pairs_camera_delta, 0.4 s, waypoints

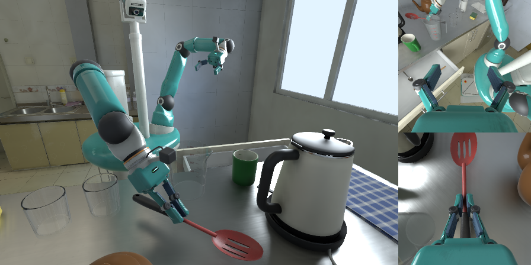R -45 179 429, 58 81 2, -51 38 -77, 8. L 28 -294 928, -53 71 -46, -83 -32 46, 96. Camera 525, 1 -93 -36

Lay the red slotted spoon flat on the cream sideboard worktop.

R: position x=+3 y=+11 z=-1 rotation rx=-0.6 ry=+0.0 rz=+0.6 grip=-8 | L: position x=-1 y=-1 z=+1 rotation rx=+0.0 ry=+0.1 rz=+0.0
